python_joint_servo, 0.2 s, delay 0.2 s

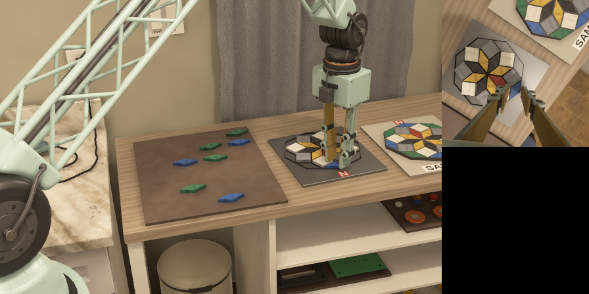R joints -13 54 85 0 41 9, 904 201 42, 0 0 -100, 7 -100 0, 36. Torso joints 151. Camera -43 -733 792, 47 74 -48, 83 -56 -6
arm.servo_j([-0.226, 0.942, 1.476, 0.003, 0.723, 0.154])
arm.gripper.move(0.036)
torso.move(0.151)

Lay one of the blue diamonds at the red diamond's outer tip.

arm.servo_j([-0.227, 0.936, 1.477, 0.002, 0.728, 0.155])
arm.gripper.move(0.031)
